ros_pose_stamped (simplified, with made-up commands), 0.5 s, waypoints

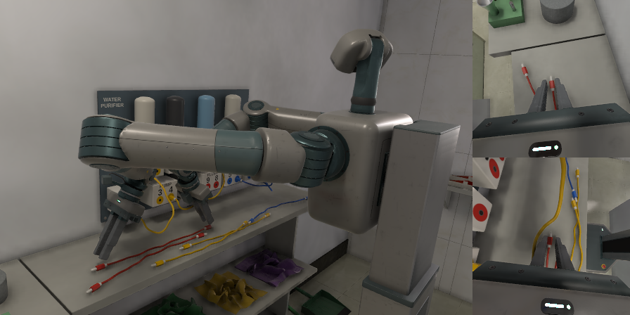R 529 89 44, -1 -50 -87, -100 3 0, 21. L 543 490 50, 2 50 -87, 100 -3 1, 21. Camera -341 969 590, 63 -74 -25, -75 -66 6
right_pose: {position: {x: 0.5289, y: 0.0893, z: 0.0436}, orientation: {x: 0.675, y: -0.692, z: 0.179, w: 0.185}}
right_gripper: {position: 0.0208}
left_pose: {position: {x: 0.5425, y: 0.4902, z: 0.0496}, orientation: {x: -0.694, y: -0.672, z: -0.188, w: 0.177}}
left_gripper: {position: 0.0209}

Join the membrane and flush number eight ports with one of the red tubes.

right_pose: {position: {x: 0.5299, y: 0.0884, z: 0.0156}, orientation: {x: 0.672, y: -0.694, z: 0.179, w: 0.185}}
right_gripper: {position: 0.0210}
left_pose: {position: {x: 0.5440, y: 0.4877, z: 0.0150}, orientation: {x: -0.691, y: -0.675, z: -0.186, w: 0.177}}
